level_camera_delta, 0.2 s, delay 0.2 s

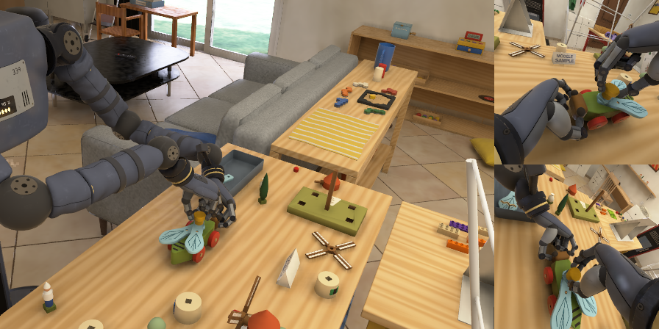R -41 687 955, -1 100 1, 92 0 38, 24, tips 14 26 124, 24 64 125, 6 65 125, -10 40 60, -21 39 54. L -17 754 1002, -36 60 -71, -89 0 45, 27, tips 16 -19 107, 17 -76 108, 6 -45 63, -10 -43 56, -22 -42 51. Camera 781, 6 49 87, 99 -11 0

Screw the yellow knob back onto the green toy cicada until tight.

R501501500499601501485t502518496i498491497m500490496r500501497l500500498 L500500501500500500485t501485496i502515495m500501500r500500500l501500500
